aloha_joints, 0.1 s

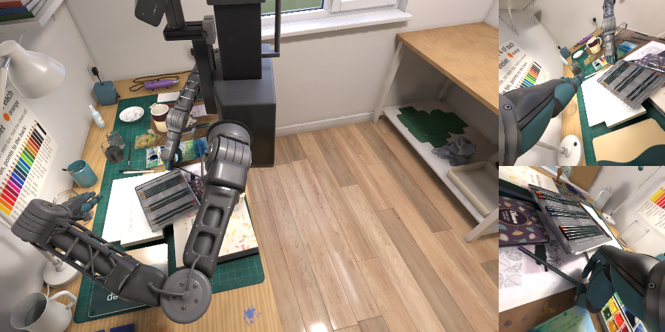R joints 53 60 -91 131 42 -43 21, 337 -91 763, -1 0 -100, 49 87 0, 5, tips 18 32 106, 18 62 108, 6 43 74, -10 41 66. L joints 27 73 -15 111 105 -81 -41, 450 331 991, -1 0 -100, -35 94 0, 30, tips 56 -104 74, 27 -143 97, 4 -154 102, -18 -145 98. Torso joints 369. Base. Camera -42 733 1678, 4 -67 -75, -100 -1 -5
[0.478, 1.267, -0.259, 1.945, 1.832, -1.408, -0.720, 0.31, 0.056, -0.104, 0.074, 0.027, -0.143, 0.097, 0.004, -0.154, 0.102, -0.018, -0.145, 0.098, 0.917, 1.044, -1.581, 2.289, 0.725, -0.752, 0.361, 0.06, 0.018, 0.032, 0.106, 0.018, 0.062, 0.108, 0.006, 0.043, 0.074, -0.010, 0.041, 0.066, 0.369, 0.000, 0.000, 0.000]

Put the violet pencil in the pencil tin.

[0.478, 1.267, -0.259, 1.945, 1.832, -1.408, -0.720, 0.31, 0.056, -0.104, 0.074, 0.027, -0.143, 0.097, 0.004, -0.154, 0.101, -0.018, -0.145, 0.097, 0.907, 1.038, -1.584, 2.277, 0.715, -0.743, 0.360, 0.06, 0.018, 0.032, 0.106, 0.018, 0.062, 0.108, 0.006, 0.043, 0.074, -0.010, 0.041, 0.065, 0.369, 0.000, 0.000, 0.000]
